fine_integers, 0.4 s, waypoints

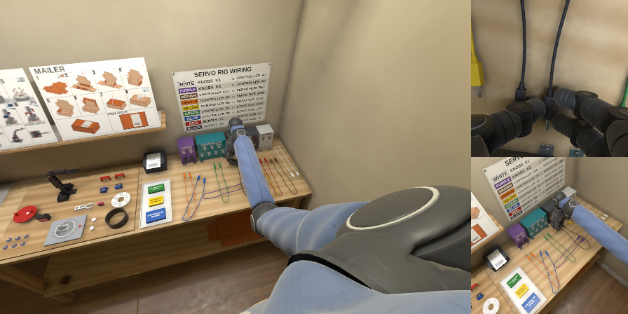R 852 -532 36, 1 0 -100, 24 97 0, 7, tips 0 -16 177, 15 14 178, -15 13 178. Base. Head -34 45. Camera 126 -52 942, 59 -39 -71, -55 -83 0
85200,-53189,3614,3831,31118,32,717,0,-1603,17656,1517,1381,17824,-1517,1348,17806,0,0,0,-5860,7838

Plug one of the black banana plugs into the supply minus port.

83596,-57871,9867,3843,31124,85,0,0,-674,17310,1517,752,17606,-1517,715,17563,5,-4,-1,-5837,7837
